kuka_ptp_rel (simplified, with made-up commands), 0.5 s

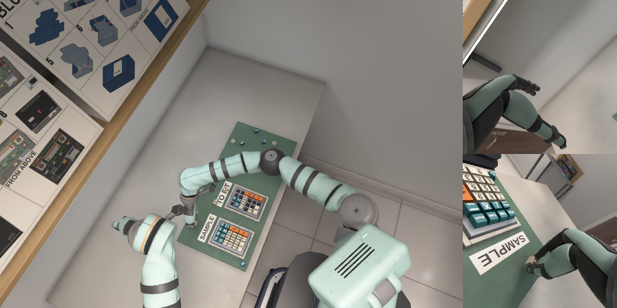R joints 78 37 -74 57 144 -80 -56, 558 -91 895, 0 0 -100, -25 97 0, 4, tips 13 28 105, 13 52 106, 5 37 60. L joints 121 45 -69 72 120 -111 90, 568 72 1301, 0 0 -100, -100 0 0, 81, tips 13 10 103, 18 -89 104, 3 -90 105. Torso joints 262. Base. Camera 262 160 2113, 20 -41 -89, -92 -40 -3

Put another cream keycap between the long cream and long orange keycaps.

R: PTP_REL {A1 -4.50, A2 13.83, A3 4.11, A4 21.72, A5 8.58, A6 -25.05, A7 -10.64}
R: GRIP(0.0)
L: PTP_REL {A1 0.11, A2 0.02, A3 0.04, A4 -0.14, A5 0.09, A6 -0.10, A7 -0.08}
SET_torso({t1 -1.0})
